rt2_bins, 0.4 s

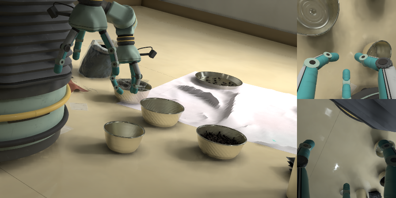R 379 50 324, 0 0 -100, 0 100 0, 142, tips 0 -82 147, 71 41 147, -71 41 147. L 211 449 141, 31 -6 -95, 93 -18 32, 40, tips 0 29 147, 24 -14 147, -24 -14 147. Camera 1217 -794 656, -56 76 -32, 77 63 14

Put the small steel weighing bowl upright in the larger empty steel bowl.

0 128 128 128 128 128 128 0 128 128 128 128 128 128 128 128 128 140 83 113 128 130 130 183 128 127 128 127 128 128 128 129 128
